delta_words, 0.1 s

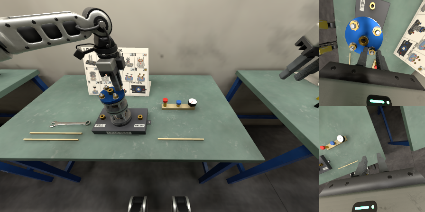R 389 159 281, 5 97 25, 98 0 -20, 29. L -169 258 369, 0 100 1, 0 -1 100, 24. Base. Head 0 46. Camera 1284, 0 72 70, 100 0 0

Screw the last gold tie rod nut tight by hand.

R right 0 L right 0 tipaway 0 close 15 B500500500 E500500
